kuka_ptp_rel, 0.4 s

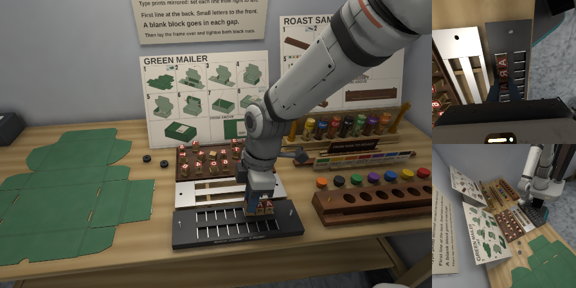R joints 7 17 129 12 38 -73, 441 -18 54, -4 14 -99, -83 55 11, 18. Torso joints 419. Base. Camera 226 261 521, 60 -49 -63, -64 -77 -1

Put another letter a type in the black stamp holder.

PTP_REL {A1 -0.51, A2 0.11, A3 0.66, A4 -1.78, A5 -1.96, A6 1.83}
GRIP(0.0)
